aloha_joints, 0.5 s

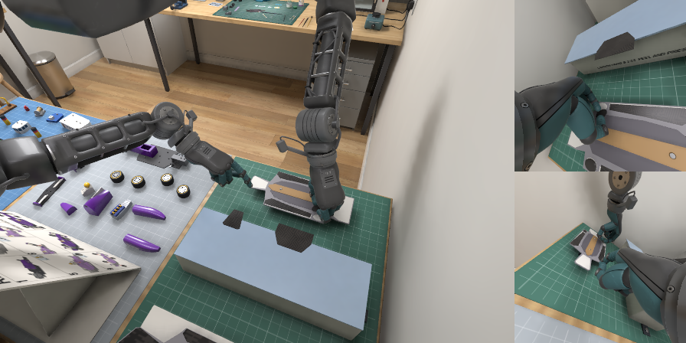R joints -25 27 -61 115 -59 -68 85, 200 -56 901, 19 -1 -98, 98 -7 19, 0, tips 33 78 95, 29 110 121, 6 40 64, -10 38 58. L joints 68 13 -120 82 38 -34 52, 446 -40 887, -3 15 -99, -61 78 14, 4, tips 18 -33 106, 18 -59 108, 7 -44 69, -10 -41 62. Torso joints 731. Base. Camera 468 -461 1470, -27 62 -74, 92 38 -2
[1.188, 0.220, -2.101, 1.432, 0.658, -0.595, 0.910, 0.04, 0.018, -0.033, 0.106, 0.018, -0.059, 0.108, 0.007, -0.044, 0.069, -0.010, -0.041, 0.062, -0.435, 0.479, -1.069, 2.000, -1.025, -1.195, 1.480, 0.00, 0.033, 0.078, 0.095, 0.029, 0.110, 0.121, 0.006, 0.040, 0.064, -0.010, 0.038, 0.058, 0.731, 0.000, 0.000, 0.000]

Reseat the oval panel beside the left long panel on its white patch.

[1.264, 0.143, -2.172, 1.261, 1.539, -0.445, -0.250, 0.02, 0.017, -0.034, 0.106, 0.018, -0.057, 0.107, 0.007, -0.044, 0.069, -0.010, -0.041, 0.061, -0.437, 0.480, -1.069, 2.004, -1.024, -1.197, 1.478, 0.00, 0.033, 0.078, 0.094, 0.029, 0.110, 0.121, 0.006, 0.040, 0.064, -0.010, 0.038, 0.058, 0.730, 0.000, 0.000, 0.000]
